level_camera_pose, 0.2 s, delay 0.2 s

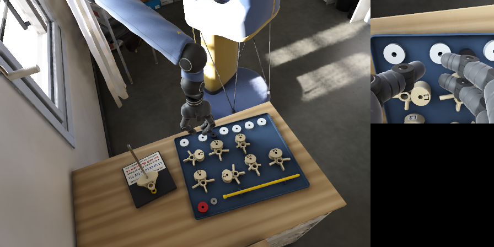R -43 855 577, 0 100 -2, 99 0 17, 18, tips 0 -21 176, 15 20 177, -15 20 177. Base. Camera 935, -9 81 58, 99 11 0
R489714394500600498599500517018t500500500i500500500m500500500 B500500500

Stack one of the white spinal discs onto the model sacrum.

R491714395500600499599500516020t500499500i500501500m500501500
